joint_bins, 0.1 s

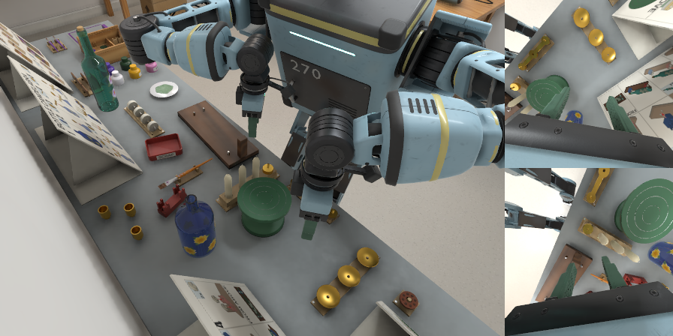R joints 106 30 -84 139 -93 96 -11, 283 -92 194, -1 0 -100, 86 50 -1, 47. L joints 136 40 -113 109 -75 78 -2, 470 187 236, -1 0 -100, 91 42 0, 68. Torso joints 434. Base. Camera 831 309 776, -54 -40 -74, -61 79 2

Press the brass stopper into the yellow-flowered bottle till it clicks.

122 118 121 124 118 127 143 110 128 134 125 128 126 127 147 158 128 128 128 128
